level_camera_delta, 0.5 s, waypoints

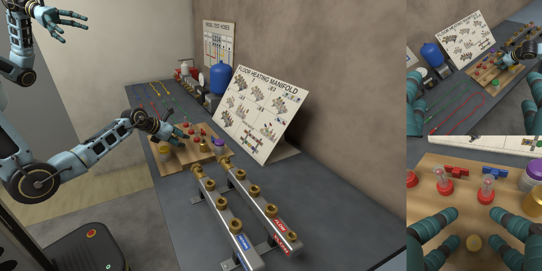R -105 455 700, 59 67 46, 61 0 -79, 34, tips 19 -25 131, 19 25 131, -19 25 131, -19 -25 131. L -502 65 890, 89 44 -16, -28 24 -93, 112, tips 19 66 131, 19 -66 131, -19 -66 131, -19 66 131. Base. Camera 514, -2 54 84, 100 4 0

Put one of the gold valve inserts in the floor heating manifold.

R499508501500500500484t500512500i500488500m500488500r500512500 L500500500500500500500 B500500500
